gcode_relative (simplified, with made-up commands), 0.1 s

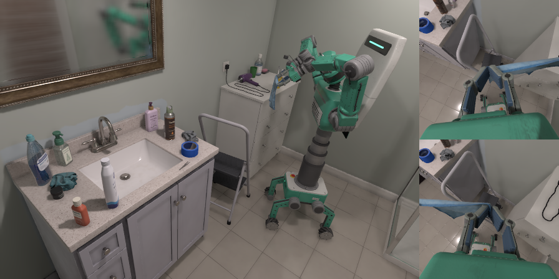R 402 -89 1218, 70 10 -70, -4 -98 -18, 3. L 402 77 1220, 70 -10 -70, 3 -98 18, 2. Base. Camera 634 1697 1742, 10 -84 -53, -98 -16 7

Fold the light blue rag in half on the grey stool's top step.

T1 G91 G1 X-0.1 Y0.0 Z-3.0 A0.0 B0.0 C0.0 S0.0
T2 G91 G1 X-0.1 Y0.0 Z-3.0 A0.0 B0.0 C0.0 S0.5
